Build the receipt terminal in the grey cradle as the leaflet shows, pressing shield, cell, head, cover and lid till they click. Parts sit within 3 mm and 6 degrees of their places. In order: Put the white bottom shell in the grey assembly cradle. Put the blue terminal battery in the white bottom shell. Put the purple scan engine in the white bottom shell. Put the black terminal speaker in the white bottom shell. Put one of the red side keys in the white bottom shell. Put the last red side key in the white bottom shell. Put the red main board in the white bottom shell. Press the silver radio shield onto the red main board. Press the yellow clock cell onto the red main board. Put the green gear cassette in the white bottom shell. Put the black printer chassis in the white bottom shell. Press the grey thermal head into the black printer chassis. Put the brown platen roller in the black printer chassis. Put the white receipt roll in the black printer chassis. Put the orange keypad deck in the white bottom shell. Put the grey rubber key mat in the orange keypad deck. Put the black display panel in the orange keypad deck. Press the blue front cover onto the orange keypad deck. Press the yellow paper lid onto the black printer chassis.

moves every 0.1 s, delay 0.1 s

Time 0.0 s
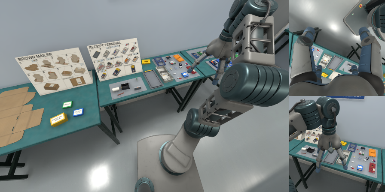C554 R584587361500600500400500494161t500407658i593500658m500593658r407500658e566545296

hold
B500500497
B500500488
B500500476
B500500464
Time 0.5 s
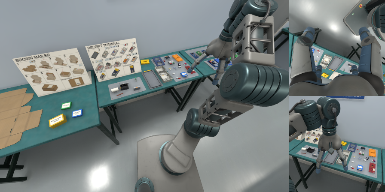C554 R584587361500600500400500494161t500407658i593500658m500593658r407500658e566545296

R501500500 B500500454
B500500445
R501500499 B500500437
B500500432
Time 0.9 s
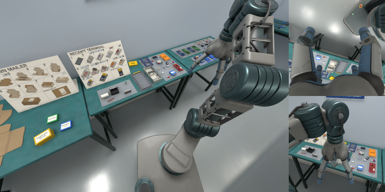C554 R584587361500600500400500494161t500407658i593500658m500593658r407500658e565545296

B500500428
B500500425
B500500424
R501500500 B500500425
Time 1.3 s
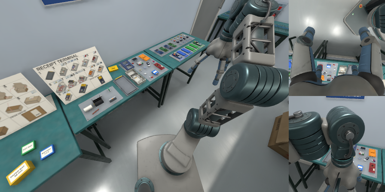C554 R585587361500600500400500494161t500407658i593500658m500593658r407500658e566545296

B500500428
B500500433
B500500441
R499500500 B500500449
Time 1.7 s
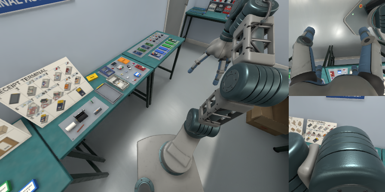C554 R585587361500600500400500494161t500407658i593500658m500593658r407500658e565545296

B500500458
B500500468
R499499500 B500500480
B500500491
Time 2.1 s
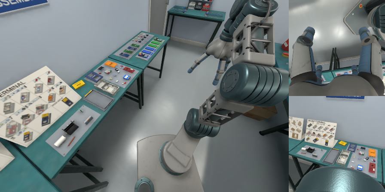C554 R585587361500600500400500494161t500407658i593500658m500593658r407500658e566545296

R498500501 B504500503
B513500516
B523501529
B533501541
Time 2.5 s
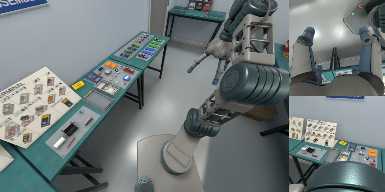C554 R584586361500600500400500494161t500407658i593500658m500593658r407500658e566545294

R499500501 B542502550
B549503558
B555503565
B559504569
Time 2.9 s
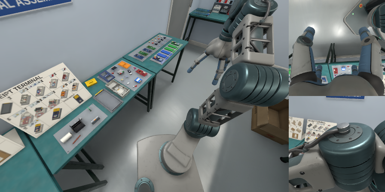C554 R584587361500600500400500494161t500407658i593500658m500593658r407500658e566545296

B562504573
B563505574
R499500500 B562504572
B559504568
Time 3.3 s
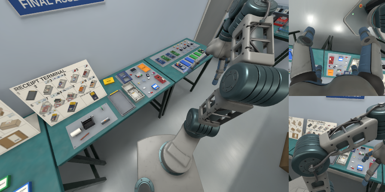C554 R584587361500600500400500494161t500407658i593500658m500593658r407500658e567545291

B555504563
B549503558
B542502547
B533502537
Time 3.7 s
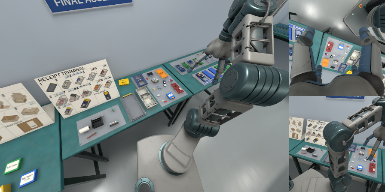C554 R584587361500600500400500494161t500407658i593500658m500593658r407500658e567545293

B523501528
B513501515
R502499498
hold
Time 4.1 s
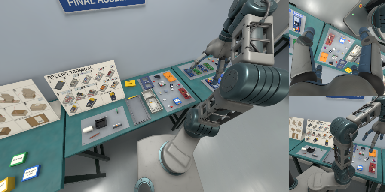C554 R584587361500600500400500494161t500407658i593500658m500593658r407500658e566545295

hold
hold
hold
hold
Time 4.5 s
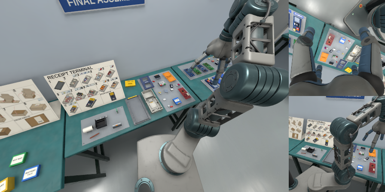C554 R584587361500600500400500494161t500407658i593500658m500593658r407500658e566545296

hold
hold
hold
R491500500500502500500 B500500500
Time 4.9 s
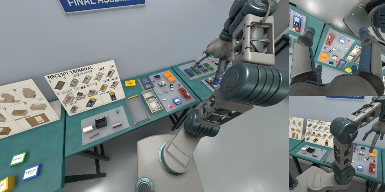C554 R584587361500600500400500494161t500407658i593500658m500593658r407500658e566545296

R480500500500504500500t500501500i499500500m500499500r501500500
R467500501500506500500t500505502i492500503m500492503r508500503
R458500501500507500500t500503500i497500500m500497500r503500500
R452500501500508500500t500508503i488500504m500488504r512500504
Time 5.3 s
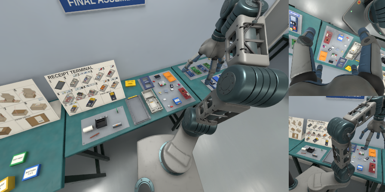C554 R574587362500600500400500501161t500410659i589500659m500589659r411500659e563545295

R448500501500509500500t500501499i500500499m500500499r500500499
R447500501500510501500t500506502i489500503m500490503r511500503
R447500502500510501500t500499498i503500497m500503497r497500497
R447500501499509501500t500507501i489500502m500489502r511500502
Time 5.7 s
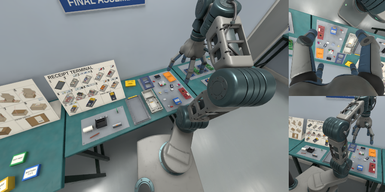C554 R555587362501600501401501513152t500414659i584500660m500584660r416500660e557546294

R447500501499509501500t500499498i504500497m500504497r496500497
R447500502500510501500t500507502i490500502m500490502r510500502
R448502502500510500500t500498498i505500497m500505497r495500497
R451511501500509500500t500504501i495500501m500495501r505500501
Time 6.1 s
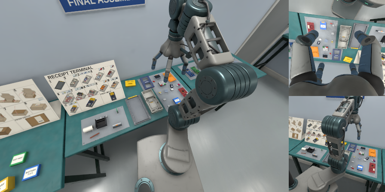C554 R532587362500600500404500527144t500418659i580500660m500580660r420500660e550546297

R458523501500507501500t500495498i506500498m500506498r494500498
R474534501500504501500t500497499i505500498m500505498r495500498
R489541501500502501500
R497544500e511500498
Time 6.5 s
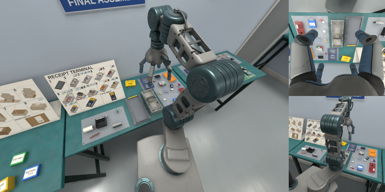C554 R514598363501600499407501537149t500416658i583500658m500583658r417500658e544546299

R500544500e512500500
R501544500
R500544500
R500544500
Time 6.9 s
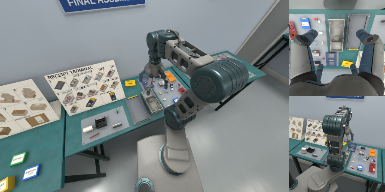C554 R514617363500600500407501537151t500415658i585500657m500585657r415500657e547546300

R501544500
R501543500
R500543500
R500541500
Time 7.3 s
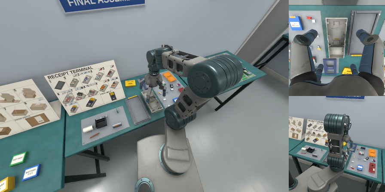C554 R514634363500600499407501537151t500415658i585500657m500585657r415500657e546545303

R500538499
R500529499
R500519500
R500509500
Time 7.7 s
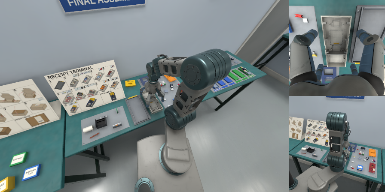C554 R514650363500600499407500537151t500415658i585500657m500585657r415500657e542545310

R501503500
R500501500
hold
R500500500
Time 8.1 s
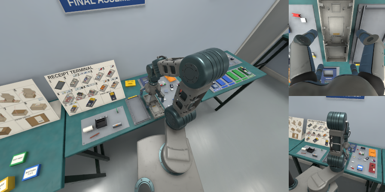C554 R514653363500600500407500537151t500415658i585500657m500585657r415500657e541545311

hold
hold
R503499493
R507499486e513500488
R511499479e521500484
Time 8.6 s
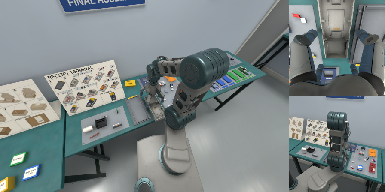C554 R514653362500600500407500537151t500415658i585500657m500585657r415500657e542545310

R513500476e524500483
R510499479500499500500e521500485
R507499485e515500490
R503500493e508500496
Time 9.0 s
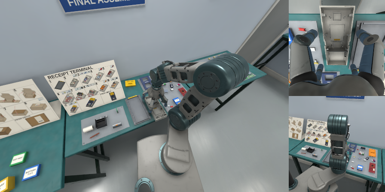C554 R518652354500600500407500537151t500415658i585500657m500585657r415500657e551545303

R501500497e504500500
hold
hold
hold
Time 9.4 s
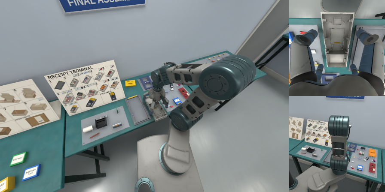C554 R520652351500600500407500537151t500415658i585500657m500585657r415500657e554545302

hold
hold
R501506498
R501512497500501500500
R501515496e499499510
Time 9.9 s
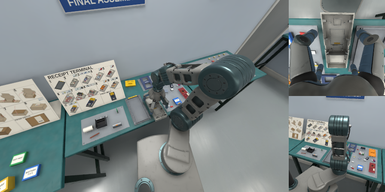C554 R520654350500600500407500537151t500415658i585500657m500585657r415500657e553545303

R501515497e501500511
R502512498e500500510
R500509499
R500505500
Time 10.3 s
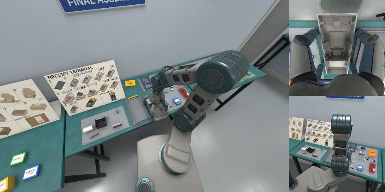C554 R520659349500600500407500538151t500415658i585500657m500585657r415500657e553545307

hold
hold
Rt500505500i494500500m500494500r506500500
Rt500511500i488500500m500488500r512500500
Rt500511500i488500500m500488500r512500500
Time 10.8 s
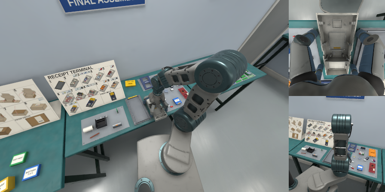C554 R520661349500600500407500538148t500417658i583500657m500584657r417500657e552545308

Rt500511500i488500500m500488500r512500500
Rt500501500i497500501m500497501r503500501
Rt500505501i489500502m500489502r510500502
Rt500510502i481500502m500481502r519500502
Rt500513501i479500501m500479501r521500501
hold
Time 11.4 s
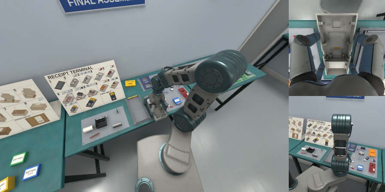C554 R520661349500600500407500538128t500427658i573500658m500573658r427500658e552545308

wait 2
R500491500
R496482499e512500492
R481479499e507500498
R465483498e495501507
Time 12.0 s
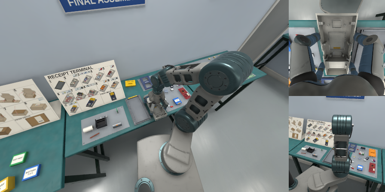C554 R519656349500600500407500538128t500427658i573500658m500573658r427500658e554545306

R452490497
R448497496
R449500497
R455502497
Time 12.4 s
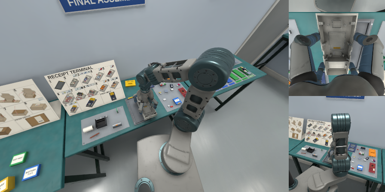C554 R499652348501600500407501538128t500427658i573500658m500573658r427500658e548546311

R469504498
R483507499500500501500
R494505500
R498502500
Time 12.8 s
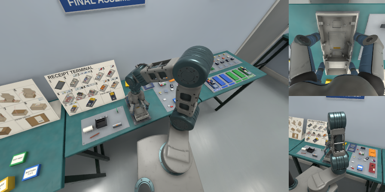C554 R487654347501600500407501538128t500427658i573500658m500573658r427500658e537547315

hold
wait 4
R500500500
R500502500
R500504500
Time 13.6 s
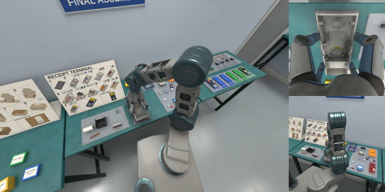C554 R487655347500600500407500538128t500427658i573500658m500573658r427500658e536547315

R500505500
R500505500
R500504500
R500504500
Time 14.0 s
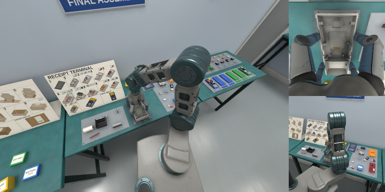C554 R487657347500600500407500538128t500427658i573500658m500573658r427500658e535547316

R500504500
R500504500
hold
hold
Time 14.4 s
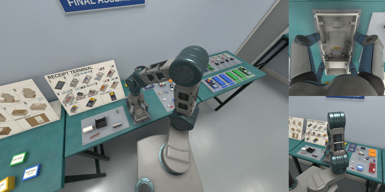C554 R487659347500600500407500538128t500427658i573500658m500573658r427500658e534548317

Rt500508501i485500501m500485501r515500501
Rt500503501i495500501m500495501r505500501
Rt500499500i501500500m500501500r499500500
Rt500497500i503500500m500503500r497500500
Rt500495500i505500500m500505500r495500500
Rt500493500i507500500m500507500r493500500
Rt500494500i506500500m500506500r493500500
Ri503500500m500503500r497500500
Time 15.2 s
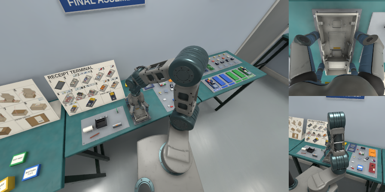C554 R487659347500600500407500538140t500421658i579500658m500579658r421500658e534548317

Rt500500499
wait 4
Rt500499501i502500499r498500499
Rt500496501i513500497m500503500r487500497
Rt500492501i523500492m500507500r476500492
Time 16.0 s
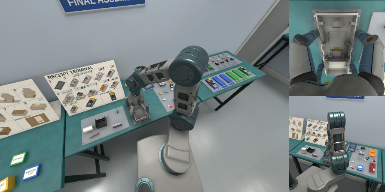C554 R487659347500600500407500538146t500418657i583500658m500582658r418500658e534548317

Rt500491500i534500484m500510500r466500484
Rt500493499i530500483r470500483
hold
hold
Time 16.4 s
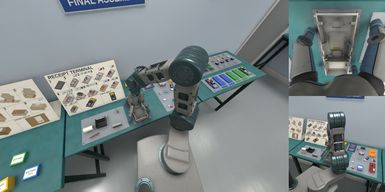C554 R487659347500600500407500538161t500408658i616500644m500592658r384500644e534548317

hold
hold
R500491500
R502481501500501500500t500502500m500498500
R509479502500503500500t500505502i499500501m500494502r501500501
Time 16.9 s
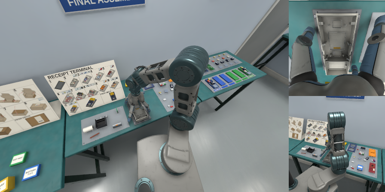C554 R487657347500600500407500538161t500407657i624500638m500593658r376500638e535547316

R516483503500505500500t500505500i501500500m500496499r501500500
R520489504500506500500t500504500m500497499r500500499
R522494504500506500500t500503499m500498499r499500499
R523498504500506499500t500504500m500496500
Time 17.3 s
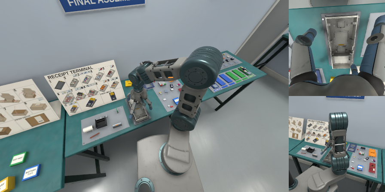C554 R492650348499600500410499543157t500412658i624500638m500588658r377500639e542546313

R523500504500506499500t500504500m500495500
R523500504500507500500t500505500
R523500505500507500500t500509500m500491500
R523500505500507500500t500504500m500496500
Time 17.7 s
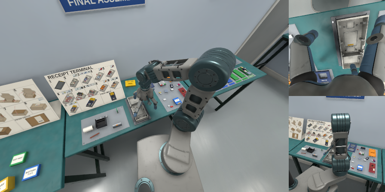C554 R502650350500600500414500552147t500418658i624500638m500583658r376500638e549546310

R522500505500506500500t500504500m500492500
R523500504500506500500t500504500m500496500
R523500504500507500500t500510500m500491500
R523500504500507499500t500502500m500497500r501500501
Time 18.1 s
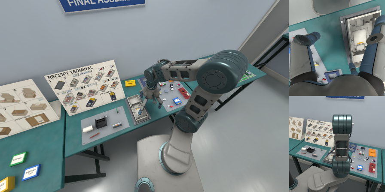C554 R512650352499600500420499560132t500425658i624500638m500575658r376500638e554545307

R522500505500506499500t500505500i497500502m500491500r505500504
R522500504500506500500t500504500i499500500m500496500r501500500
R523500504500507500500t500509500i500500499m500491500r499500499
R523500504500507500500t500501500i501500499m500498500
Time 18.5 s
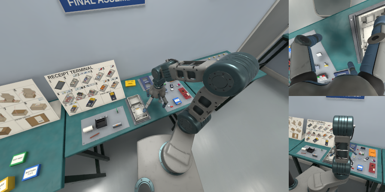C554 R522650354500600500426500567117t500432658i622500639m500568658r379500640e558545305

R523500505500507500500t500505500i500500501m500491500r501500501
R523500505500506500500t500509500i501500500m500492500r499500500
R523500504500506499500t500503500i500500501m500497500r500500501
R522500504500507499500t500507499i496500503m500490499r504500503
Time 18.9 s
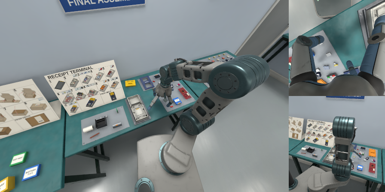C554 R532650356499600500433499574102t500439658i624500638m500560658r377500639e561545302

R522500504500507500500t500509500i500500499r500500499
R523500505500507500500t500503499i501500499m500496499r499500499
R523500505500506500500t500507499i498500502m500491499r502500502
R522500504500506500500t500505500i501500499m500495500r499500499
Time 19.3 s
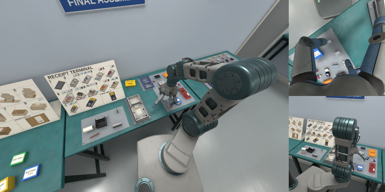C554 R542650358500600500441500581086t500447657i623500639m500552657r377500639e564545301

R523499504500507500500t500510501m500490501
R523499505500507499500t500501500i502500498m500498500r498500498
R523500505500506499500t500505499i498500502m500491499r502500502
R522501504500506500500t500505500i501500500m500495500r499500500
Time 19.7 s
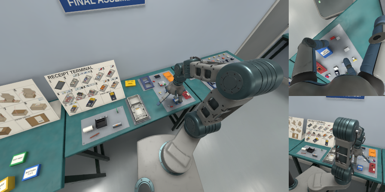C554 R551649360500600500449500586070t500455658i623500638m500544657r377500638e566545301

R522501504500507500500t500511500m500490500
R521501504500506500500t500510501m500497501e508501502
R518502504500505499500t500504500m500496500
R513504502500504500500t500501500
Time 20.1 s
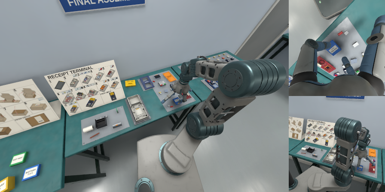C554 R560650361500600500457500590055t500463657i624500638m500537657r376500638e568546301

R507506501t500503499i499500501m500493499r501500501
R503505500501501500500t500503500i499500500m500497500r500500499
R501502500t500504499i499500501m500495499r501500500
Rt500499500i501500499m500501500r499500499
